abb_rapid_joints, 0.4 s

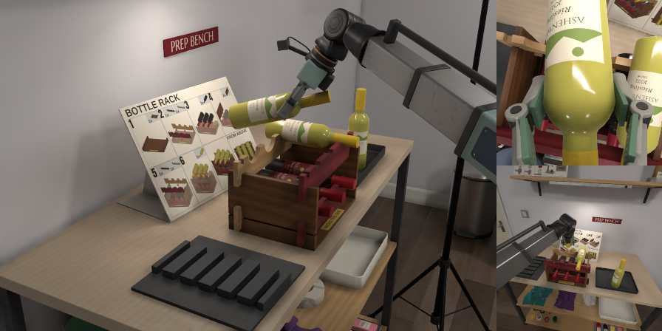R joints 31 108 124 124 23 -83 137, 748 -322 275, 53 12 -84, 24 -97 1, 59. Torso joints 612. Camera 244 817 642, 43 -82 -38, -88 -47 0
MoveAbsJ [31.3,107.6,123.8,123.8,22.7,-83.1,137.0], vmax, fine, tool0;
g_MoveTo 58.9;
Set_torso [611.5];

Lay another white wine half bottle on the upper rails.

MoveAbsJ [27.5,105.8,64.4,64.4,21.1,-67.0,149.5], vmax, fine, tool0;
g_MoveTo 49.0;
